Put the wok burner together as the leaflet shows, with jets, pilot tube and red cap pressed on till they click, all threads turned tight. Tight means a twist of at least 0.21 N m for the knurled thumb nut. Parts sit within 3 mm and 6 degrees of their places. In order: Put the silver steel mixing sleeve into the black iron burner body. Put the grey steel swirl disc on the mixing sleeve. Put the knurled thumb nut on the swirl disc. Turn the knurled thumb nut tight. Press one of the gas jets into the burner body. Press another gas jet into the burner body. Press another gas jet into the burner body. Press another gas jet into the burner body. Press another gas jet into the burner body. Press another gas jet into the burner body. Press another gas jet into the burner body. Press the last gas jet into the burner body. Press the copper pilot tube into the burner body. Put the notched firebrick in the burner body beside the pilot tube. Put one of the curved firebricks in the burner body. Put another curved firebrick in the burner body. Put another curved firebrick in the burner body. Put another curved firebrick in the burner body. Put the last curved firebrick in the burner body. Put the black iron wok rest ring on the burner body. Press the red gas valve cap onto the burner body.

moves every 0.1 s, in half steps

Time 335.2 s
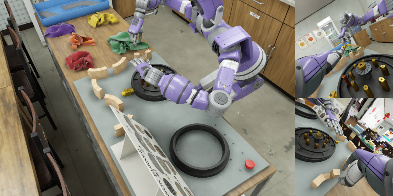C546 R477705561500600500447500415015t515526624i515568625m507543574r490540566e519677647 L489713493490592538544538418030t555396574i527356597m505346602r482355597e567691421

R500490488500502500500 L518478442484468494500
R502480472500504500500 L518480442484468494500
R504480442500510500500 L518480442484470492500
R507488418500518500500 L518480442486470492500
R509496402500522500500 L518480442486468490500
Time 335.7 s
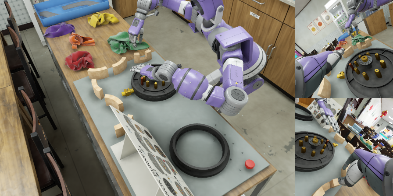C546 R478701549500600500441500419015t515526624i515568625m507543574r490540566e510675638 L494707475488598519571521433030t555396574i527356597m505346602r482355597e580683417

R509502398500524500500e439478413 L518480442486468490500e534472494
R509506396500524500500 L516480442486468490500e526476496
R509506396500524502500 L516480442486470488500
R509508398500524502500 L516482444488470488500
R509510396498524500500 L516482444490470488500
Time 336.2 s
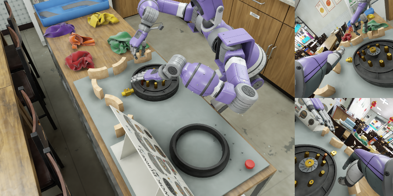C546 R481702524500600501426501433015t515526624i515568625m507543574r490540566e496670611 L499702460495600505588507453030t555396574i527356597m505346602r482355597e587678416

R509514402498522500500e479484392 L514486452492480490500
R509516406500522502500 L510488464496490494500
R507518424500518502500 L506494482498496498500
R506520444498512500500 L502498494
R502518468498506500500
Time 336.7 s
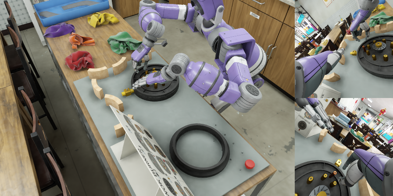C546 R484707498500600501414500449015t515526624i515568625m507543574r490540566e493668585 L503699450500600500594500466030t555396574i527356597m505346602r482355597e589677416

R502514482
R500512490500502502500
R500510496
hold
hold
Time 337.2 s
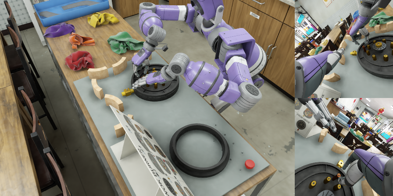C546 R484710495499600501413500451015t515526624i515568625m507543574r490540566e493670582 L502699451500600500594500465030t555396574i527356597m505346602r482355597e589677416

R500500500
hold
R500502500
R500514500
R500530500
R500536500
R500534500t500502500i500498500
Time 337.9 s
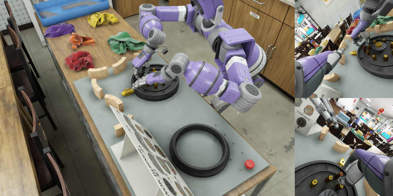C546 R484715495499600500413500451015t515526624i515568625m507543574r490540566e493673582 L502699451500600500594500465030t555396574i527356597m505346602r482355597e589677416

R500528500i500497500
R500518500t501509498i501491498m500500498r500501498
R500514500t500499500i500499500m500500501r500501500e500498500
R500510500t501505499i501495499m500500499r500500499e500496500
Rt499498501i499502501m500501502r500500501e500500500
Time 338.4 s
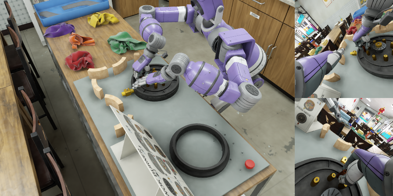C546 R484720495499600500413500451009t515529624i516564625m507543573r490541565e493675582 L502699451500600500594500465030t555396574i527356597m505346602r482355597e589677416

Rt500505501i500498501
R500498500t500502501i500498501r500500501
R500496500t500504500i500496500
Rt500503500i500496500
R500496500t500508498i501492498m500500499r500500499
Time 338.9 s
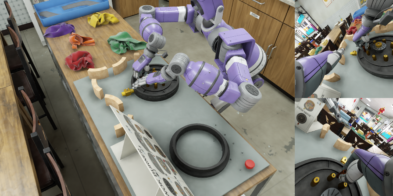C546 R484720495499600500413500451004t515533624i516560626m507544575r490540566e493675582 L502699451500600500594500465030t555396574i527356597m505346602r482355597e589677416

Rt501515495i502486495m500500497r500500497
Rt502520493i504481492
Rm500500497r500500497
Rt502519493m500500497r500500497
Rt501516494i500485494m500500497
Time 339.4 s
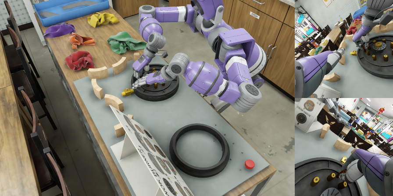C546 R484720495499600501413500451000t516536624i519557625m507544571r490541562e493674582 L502699451500600500594500465030t555396574i527356597m505346602r482355597e589677416

Rt501510497i499491497m500500497r500500497
R500498498t501508498i499493498m500500497r500500497
Rm500500497
R500498500t502509497m500500497r500501497
Rm500500497
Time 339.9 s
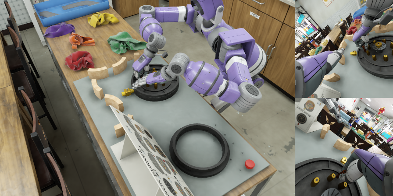C546 R484720495499600500413500451001t515535624i516558625m507544566r490541558e493674582 L502699451500600500594500465030t555396574i527356597m505346602r482355597e589677416

R500498500
Rm500501497r500501499
hold
R500496500
R500494500
